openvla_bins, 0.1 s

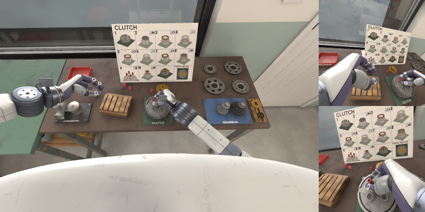R -24 -27 712, -69 19 70, 24 -85 47, 4, tips 16 33 125, 16 60 126, 7 44 65, -10 42 57, -22 41 52. L -244 -65 592, 76 23 61, 11 88 -47, 12, tips 15 -34 124, 23 -61 126, 6 -60 125, -10 -40 66, -22 -39 60. Base. Head -1 62. Camera 692, 0 -47 -88

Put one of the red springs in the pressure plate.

128 128 128 128 128 128 31 128 125 128 128 130 128 128 127 129 128 128 129 128 128 128 128 128 128 128 128 128 31 128 128 128 128 128 128 128 128 128 128 128 128 128 128 128 128 128 128 128 128
